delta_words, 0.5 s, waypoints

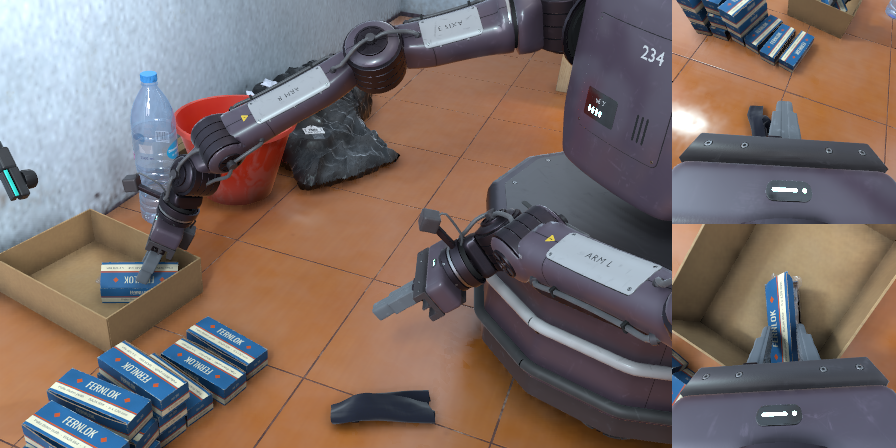R -308 740 1053, -46 88 -6, -7 3 100, 32. L 92 638 827, -74 67 12, 15 0 99, 0. Camera 798, 2 52 86, 100 -4 0

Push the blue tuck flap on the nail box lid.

R right 3 up 20 away 6 tipaway 1 tipright 1 close 6 L down 1 away 1 tipaway 0
